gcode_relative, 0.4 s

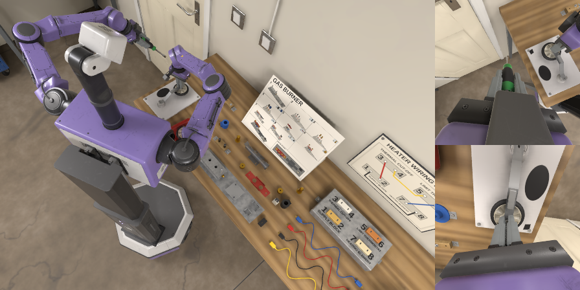R 539 26 75, 0 0 -100, 12 99 0, 7. L 602 239 211, 40 -42 -82, -85 -50 -15, 25. Base. Camera -275 -451 1250, 44 13 -89, 40 -92 7

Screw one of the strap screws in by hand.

T1 G91 G1 X0.0 Y0.0 Z0.0 A0.0 B-0.1 C-45.6 S4.0
T2 G91 G1 X0.0 Y0.0 Z0.0 A0.0 B0.0 C0.0 S9.0
